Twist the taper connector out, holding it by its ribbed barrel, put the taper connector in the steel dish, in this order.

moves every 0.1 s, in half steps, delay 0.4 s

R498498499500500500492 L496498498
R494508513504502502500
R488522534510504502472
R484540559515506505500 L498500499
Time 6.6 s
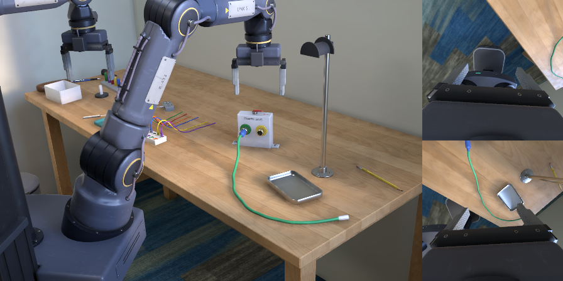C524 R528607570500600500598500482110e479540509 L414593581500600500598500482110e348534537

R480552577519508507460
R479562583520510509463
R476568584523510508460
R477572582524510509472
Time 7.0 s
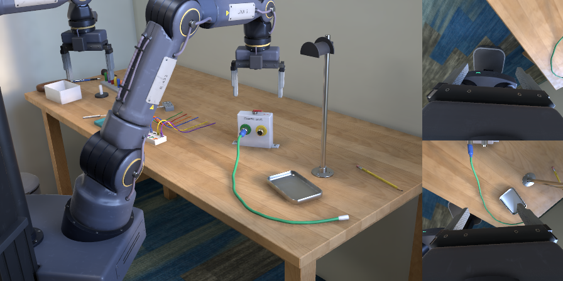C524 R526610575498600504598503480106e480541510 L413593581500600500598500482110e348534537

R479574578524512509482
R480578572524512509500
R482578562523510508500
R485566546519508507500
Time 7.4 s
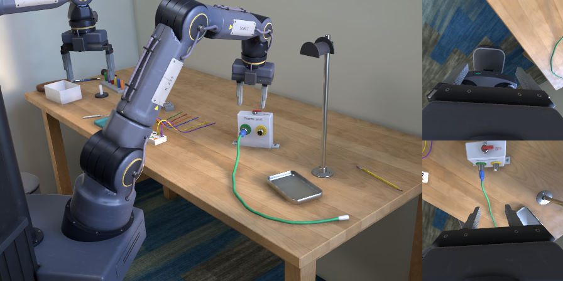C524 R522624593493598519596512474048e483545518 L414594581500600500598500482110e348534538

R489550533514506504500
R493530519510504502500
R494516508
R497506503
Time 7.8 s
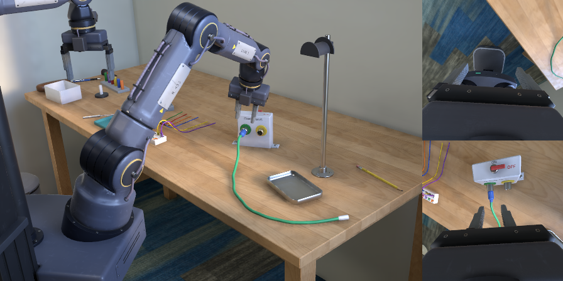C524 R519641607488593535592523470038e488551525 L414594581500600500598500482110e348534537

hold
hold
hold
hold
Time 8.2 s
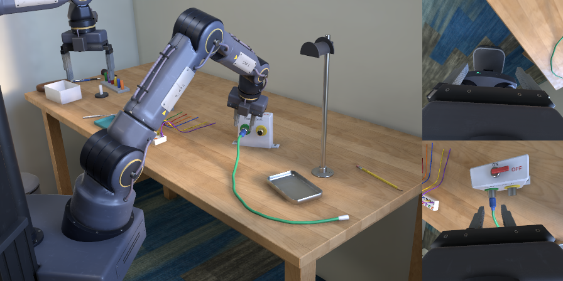C524 R518647611488591540591526469038e491555528 L414594581500600500598500482110e348534537

hold
R497496497
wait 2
R496500498
R496512505
R494526513500500500495
R492534516
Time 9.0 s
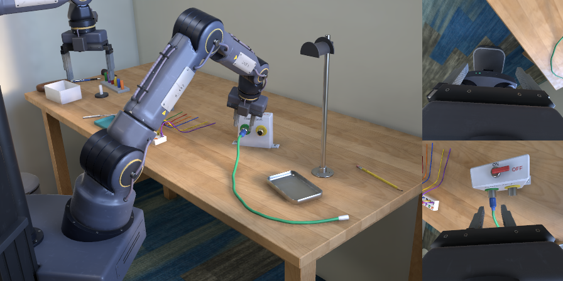C524 R518647611488591540591526469038e491555528 L414594581500600500598500482110e348534537

R493532515501500498490
R493524510
R495516506
R497506503
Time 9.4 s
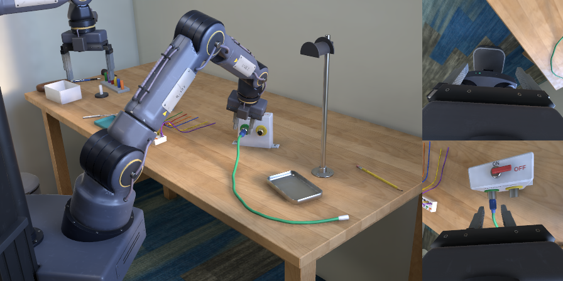C524 R517651613488591540591526469038e492556530 L414594581500600500598500482110e348534538

hold
hold
R498498499500500500472
hold
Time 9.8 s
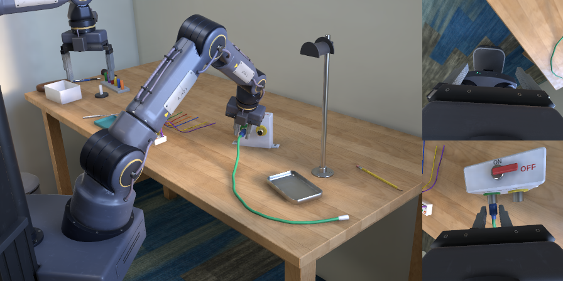C524 R516656615488591540592526469028e493559533 L414594581500600500598500482110e348534537

hold
hold
hold
hold
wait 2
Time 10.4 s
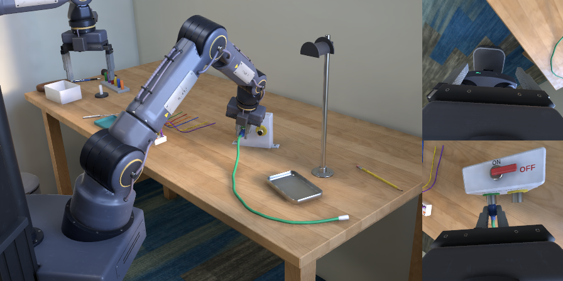C524 R517656615488591540591526469017e493560533 L414594581500600500598500482110e348534537

R496496498497498492500
R497498497493498481500
R499498497491500472500
R499498497489500466500
R499498497488500464500
R499498497486500463500
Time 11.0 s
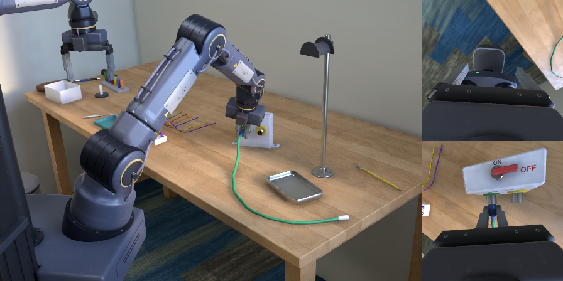C524 R517656615492592539592522469017e492559534 L414594581500600500598500482110e348534537

R497498497486500463500
R497498497488500464500
R497498497487500465500
R497498497487500465500
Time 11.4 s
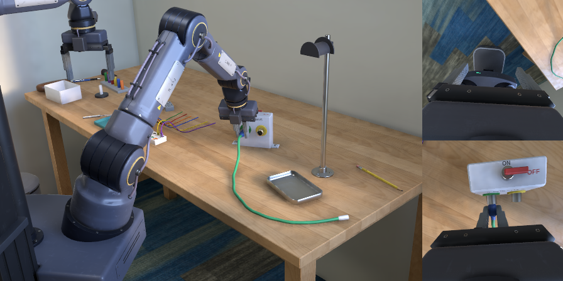C524 R517656615515594531595496468017e482555539 L414594581500600500598500482110e348534537

R496496494489500471500
R494496493492500479500
R496496494497498488500
R496496498498498495500
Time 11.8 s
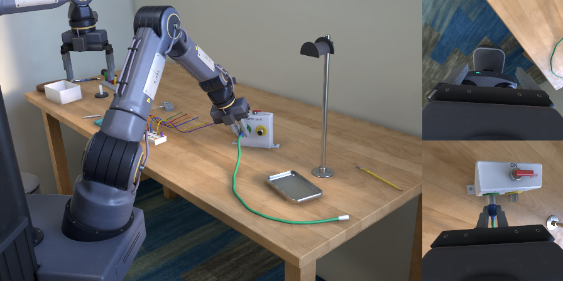C524 R518656615540589523590468469017e466553548 L414594581500600500598500482110e348534537

hold
hold
R492498488
R488498473502502501500
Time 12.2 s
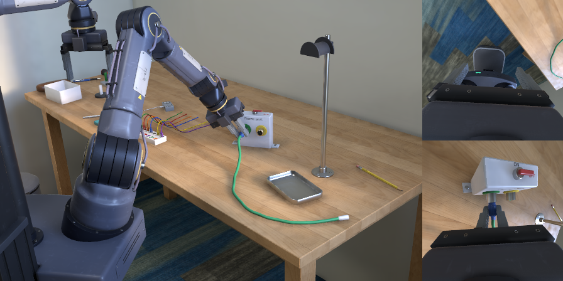C524 R518656614551584519584455471016e455555554 L414594581500600500598500482110e348534537

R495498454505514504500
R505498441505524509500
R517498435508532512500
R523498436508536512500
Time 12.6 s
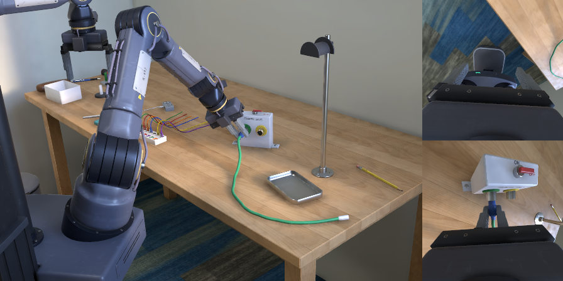C524 R517656612552584519584454472017e454555553 L414594581500600500598500482110e348534537

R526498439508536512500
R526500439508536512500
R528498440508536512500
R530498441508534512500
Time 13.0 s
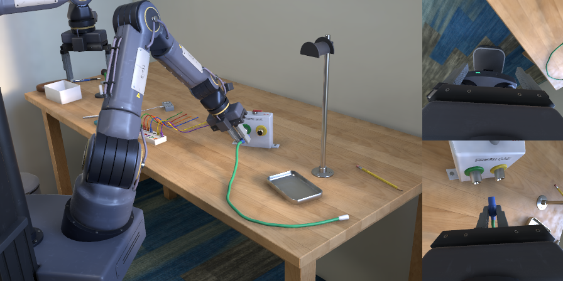C524 R519656600549586513580462454016e454551549 L413594581500600500598500482110e348534537

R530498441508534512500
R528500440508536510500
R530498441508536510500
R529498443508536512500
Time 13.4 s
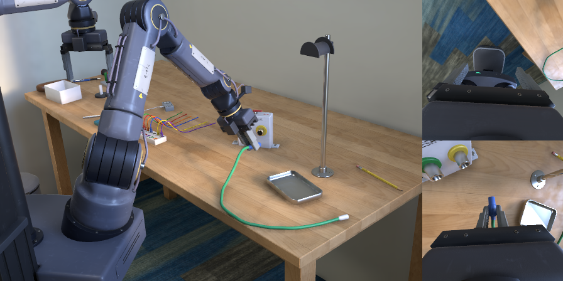C524 R525656588543590506568472433016e460549545 L414594581500600500598500482110e348534538

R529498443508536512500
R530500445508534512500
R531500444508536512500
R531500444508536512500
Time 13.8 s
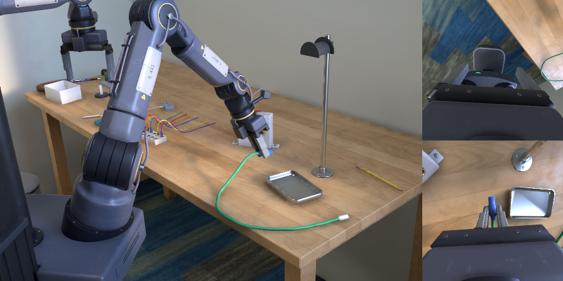C524 R532656576537593501550481416016e466547539 L414594581500600500598500482110e348534537

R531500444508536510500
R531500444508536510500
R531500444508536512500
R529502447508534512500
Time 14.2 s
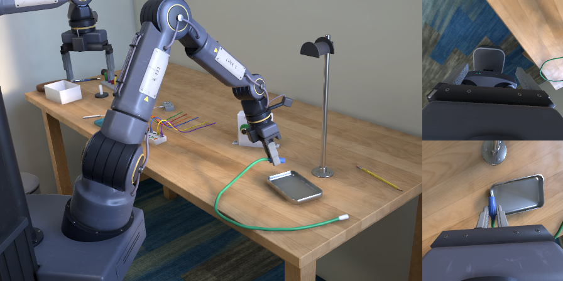C524 R538657564528596498528490404017e473547534 L414594581500600500598500482110e348534538

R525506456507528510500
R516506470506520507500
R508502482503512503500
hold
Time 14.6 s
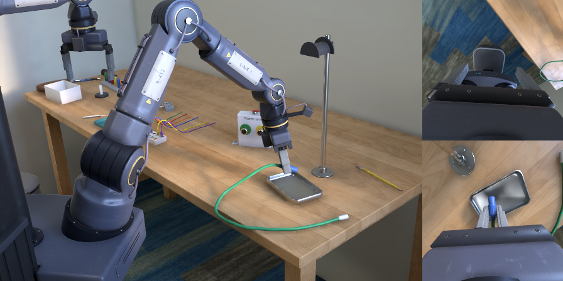C524 R545657553518598498502497400017e479548530 L414594581500600500598500482110e348534538

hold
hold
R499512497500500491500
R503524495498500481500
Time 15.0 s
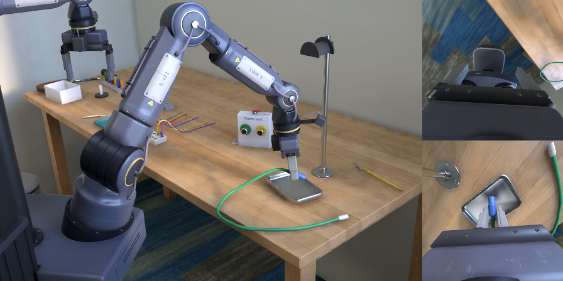C524 R549658547514599499489500401017e484549528 L414594581500600500598500482110e348534538

R504530495498500477500
R503528497498500477500
R503524497498500481500
R501514498500500487500
R499506497
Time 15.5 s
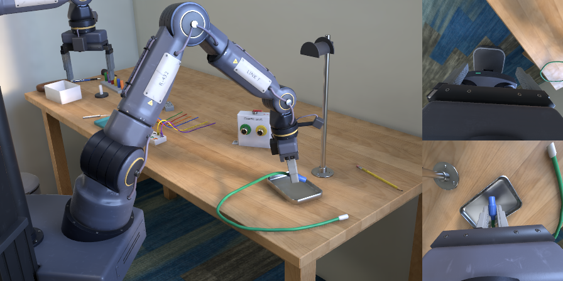C524 R549661547520598498489500401017e483550529 L414594581500600500598500482110e348534538

R498500499
hold
hold
R498498499500500500518
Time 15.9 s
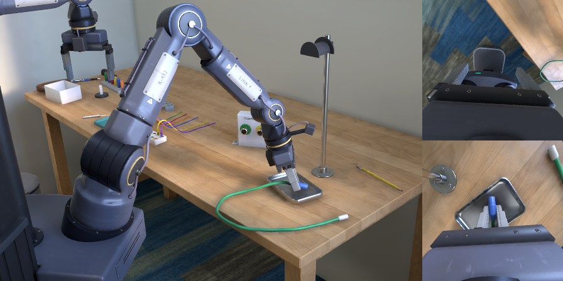C524 R550667546533594496489500401017e481552535 L414594581500600500598500482110e348534538

hold
hold
hold
hold
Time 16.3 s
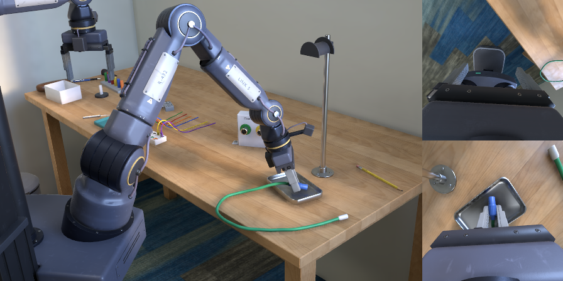C524 R550667547534594497489500401017e481552535 L414594581500600500598500482110e348534538

hold
R499494497
R497480497
R495464497501500498530
R491444496
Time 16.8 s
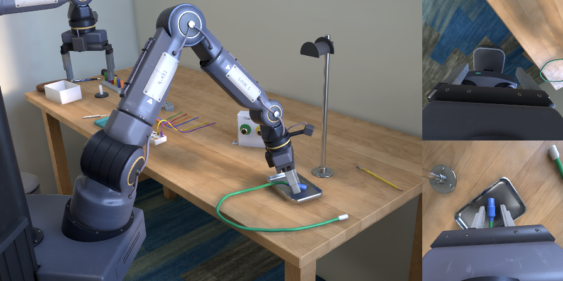C524 R550667547534594497489500401035e481552536 L414594581500600500598500482110e348534538

R488428492500500500540
R482422487500500500539
R476426485500500500533
R474442484
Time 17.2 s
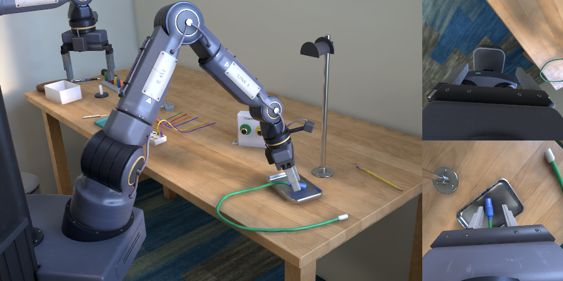C524 R550663546534594497489500401049e479550534 L414594581500600500598500482110e348534538

R478462485
R486480491
R494492495
hold
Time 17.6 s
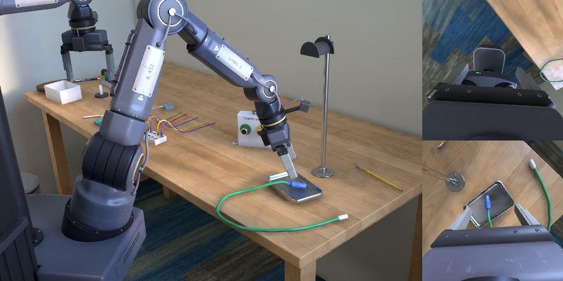C524 R546648544534594497489501401106e471541525 L414594581500600500598500482110e348534538

hold
hold
hold
hold
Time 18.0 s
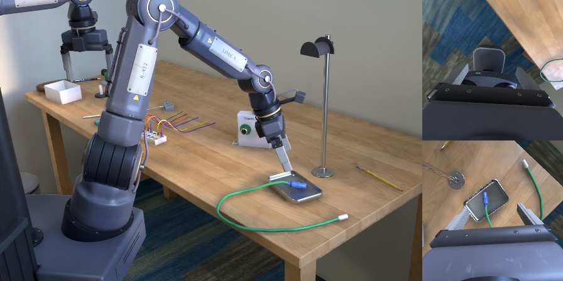C524 R544643542534594497489501401110e468538520 L414594581500600500598500482110e348534538

hold
hold
hold
hold
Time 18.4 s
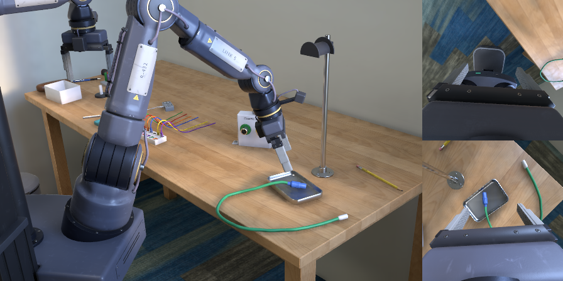C524 R544643542534594497489501401110e468538520 L414594581500600500598500482110e348534538

hold
hold
hold
hold
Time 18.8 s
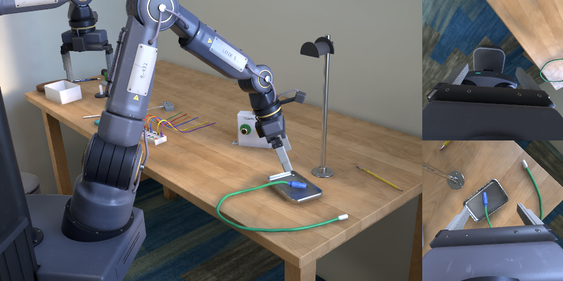C524 R544643542534594497489500401110e468538520 L414594581500600500598500482110e348534538

done
